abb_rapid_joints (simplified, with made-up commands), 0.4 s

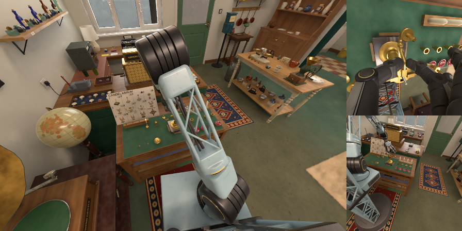R joints -35 37 -24 105 -8 44 101, 691 92 202, 4 -34 -94, 17 -92 34, 2, tips 0 -13 175, 30 95 176, 0 12 178, -30 99 175. Torso joints 536. Base. Head -8 49. Camera 17 193 909, 65 -9 -75, -14 -99 0
MoveAbsJ [-34.8,36.8,-23.9,105.3,-8.2,43.8,101.0], v10, fine, tool0;
g_MoveTo 1.8;
Set_thumb [0.0,-13.1,175.4];
Set_index [30.3,94.5,176.0];
Set_middle [0.0,12.0,177.9];
Set_ring [-30.3,99.5,174.9];
Set_torso [535.6];
Set_base [0.0,0.0,0.0];
Set_head [-8.0,48.9];

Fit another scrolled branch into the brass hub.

MoveAbsJ [-34.8,37.5,-23.8,105.5,-8.1,42.9,101.2], v30, fine, tool0;
g_MoveTo 0.0;
Set_thumb [0.0,9.0,164.4];
Set_index [30.3,94.4,176.1];
Set_middle [0.0,-23.0,156.9];
Set_ring [-30.3,99.3,175.0];
Set_head [-8.1,48.9];
